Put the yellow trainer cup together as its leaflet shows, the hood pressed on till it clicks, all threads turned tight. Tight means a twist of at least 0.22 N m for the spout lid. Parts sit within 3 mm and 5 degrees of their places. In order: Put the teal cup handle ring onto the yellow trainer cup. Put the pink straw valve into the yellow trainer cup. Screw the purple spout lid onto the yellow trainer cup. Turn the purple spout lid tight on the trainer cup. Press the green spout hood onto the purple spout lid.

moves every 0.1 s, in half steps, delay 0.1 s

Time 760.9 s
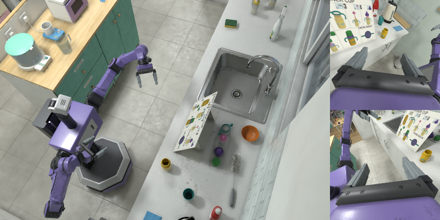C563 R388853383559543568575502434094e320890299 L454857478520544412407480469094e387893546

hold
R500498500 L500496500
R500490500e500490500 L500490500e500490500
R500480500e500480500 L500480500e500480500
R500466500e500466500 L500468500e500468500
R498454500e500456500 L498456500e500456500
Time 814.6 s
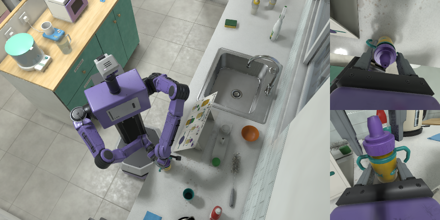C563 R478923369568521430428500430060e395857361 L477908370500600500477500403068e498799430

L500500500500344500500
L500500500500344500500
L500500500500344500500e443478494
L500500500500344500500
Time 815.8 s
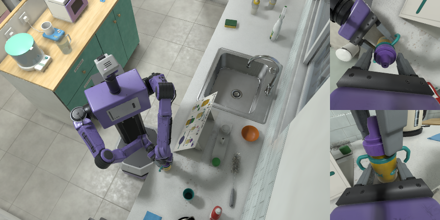C563 R478923369568521430428500430060e395857361 L477908370500600500598500483068e483793429

hold
hold
hold
L500500503
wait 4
L500500500500546500485
L500500500500592500500
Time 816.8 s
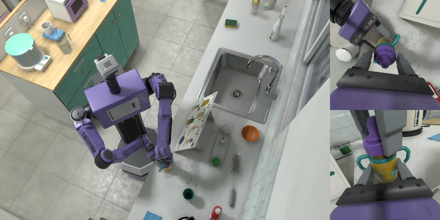C563 R478923369568521430428500430060e395857361 L477908370500600500598500482068e483793429

L500500500500632500500
L500500500500648500500e553518506
L500500500500654500493
L500502500500656500504
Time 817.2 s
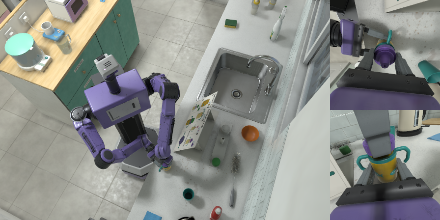C563 R478922369568521430428500430060e395857361 L477908370501600500575500434058e490795429

L497502500500656500500
L497502500500656500500e546522504
L499502502500654500500
L499502502500656500500
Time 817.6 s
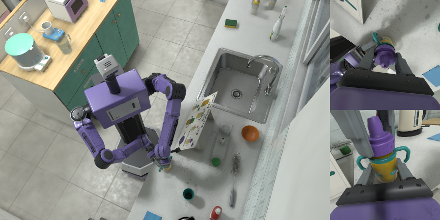C563 R478922369568520430428500430060e395857361 L477908370501600500492500400058e499799430

L499502502502656501500
L499502502503656500500e534524505
L499502502503656500500
L499502502502654501500
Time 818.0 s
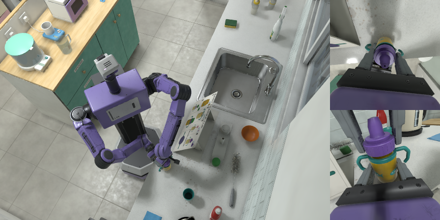C563 R478922369568520430428500430060e395857361 L477908370501600499428500431058e504802431

L499502502500656500500e525520503
L499502502500656500500
L500502503501656498500
L500502503501656498500
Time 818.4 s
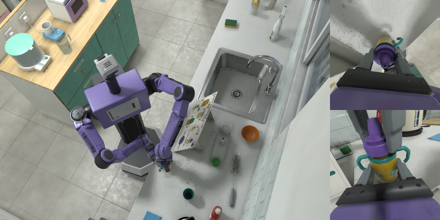C563 R478922369568520430429500430060e396857361 L477909370500600499401500516058e509806432

L500502503501656498500
L500502503501656498500e513514502
L502502501501656498500
L502502501501656498500
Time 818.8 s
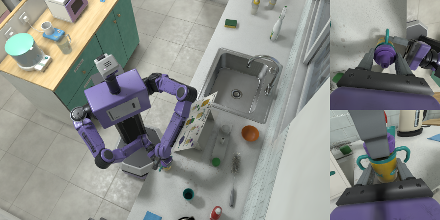C563 R478922369569520430429500430060e396857361 L476909370500600499437501577058e511808432

L502502501501654498500
L502502501501654498500
L502502501501656498500e507508500
L502502501501656498500
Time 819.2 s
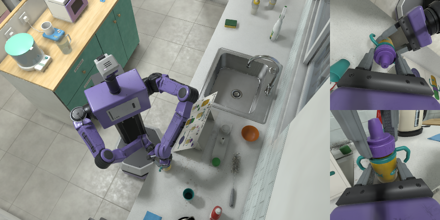C563 R478923369568521430429500430060e396857361 L477909370500600500513500599058e513811432

L500502500500656500500
L500502500500648500500
L500502500500610500500
L500502500500558500510
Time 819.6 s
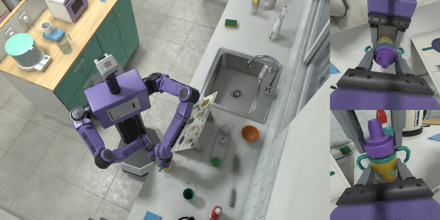C563 R478923369568521430428500430060e395857361 L477909370500600500587500550058e515812433

L500500500500484500500
L500500500500424500500e491492499
L500498500500380500500
L500500500500360500500
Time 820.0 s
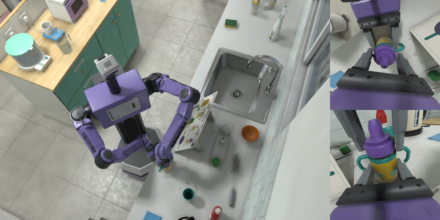C563 R478923369568521430428500430060e395857361 L477909370500600500588500547068e515813433

L500500500500354500500
L500500500500352500500e490488497
L500500500500352500500
L500500500500352500500
